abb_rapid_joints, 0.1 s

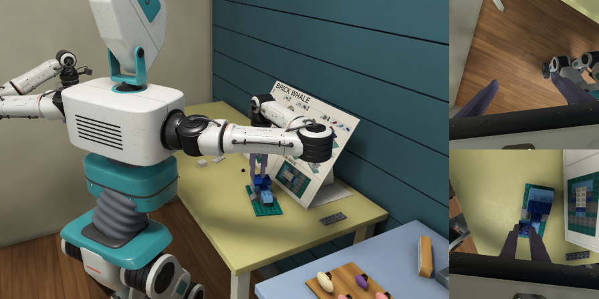R joints 108 79 -105 132 -85 89 15, 322 -312 907, 0 1 -100, 61 -79 -1, 24. L joints 114 112 -88 134 -79 113 -155, 220 440 973, 0 0 -100, 0 -100 0, 128. Torso joints 323. Base. Camera -715 -742 1569, 78 42 -45, 48 -88 1
T_ROB_R: MoveAbsJ [108.1,79.1,-105.3,132.3,-85.4,89.1,15.0], vmax, fine, tool0;
T_ROB_R: g_MoveTo 24.3;
T_ROB_L: MoveAbsJ [114.2,111.6,-88.3,134.0,-78.8,113.4,-155.2], vmax, fine, tool0;
T_ROB_L: g_MoveTo 128.0;
Set_torso [322.8];
Set_base [0.0,0.0,0.0];

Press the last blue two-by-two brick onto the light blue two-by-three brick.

T_ROB_R: MoveAbsJ [106.7,85.0,-105.4,130.5,-88.0,90.2,7.9], vmax, fine, tool0;
T_ROB_R: g_MoveTo 0.3;
T_ROB_L: MoveAbsJ [114.1,111.5,-88.3,134.0,-78.9,113.4,-155.2], vmax, fine, tool0;
